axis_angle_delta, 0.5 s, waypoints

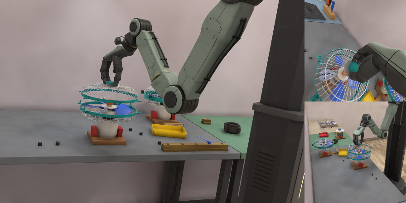R 633 -55 261, 0 0 -100, 100 -8 0, 36, tips 20 27 149, 31 82 150, 8 83 150, -14 51 68. Base. Camera -369 885 466, 62 -76 -20, -75 -65 12

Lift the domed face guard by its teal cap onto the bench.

position: 11.4 9.7 3.7; gripper: 2.2; thumb: 0.3 2.6 -0.7; index: -0.2 -1.4 -0.4; middle: 0.0 -1.2 -0.4; ring: 0.0 0.0 0.0
base: 0.0 0.0 0.0
